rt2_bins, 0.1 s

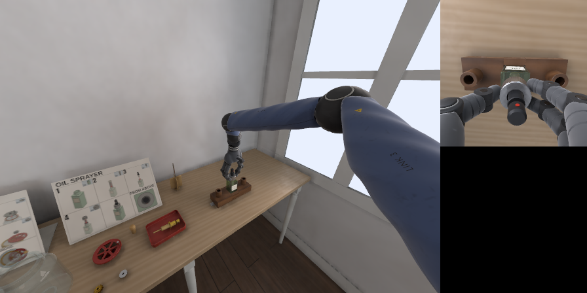R 864 184 158, 1 0 -100, -76 65 0, 35, tips 0 -29 176, 15 29 177, -15 29 177. Base. Camera 147 27 715, 85 28 -44, 31 -95 0

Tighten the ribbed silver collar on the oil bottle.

0 128 129 128 130 128 91 222 128 128 128 128 128 128 128 128 128 128 128 128
